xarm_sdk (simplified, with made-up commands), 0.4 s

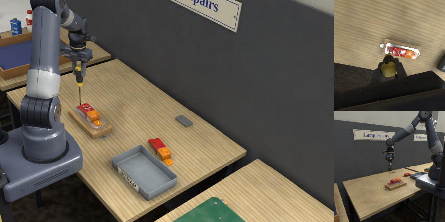R 368 288 231, 0 1 -100, 49 -87 -1, 31. Base. Camera -383 -1091 1136, 56 60 -57, 76 -64 8
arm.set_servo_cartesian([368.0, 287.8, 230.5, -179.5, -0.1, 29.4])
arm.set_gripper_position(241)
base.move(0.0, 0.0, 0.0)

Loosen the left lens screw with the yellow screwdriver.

arm.set_servo_cartesian([366.8, 287.2, 233.3, -179.5, 0.0, -18.7])
arm.set_gripper_position(167)
base.move(-0.2, -0.2, 0.0)
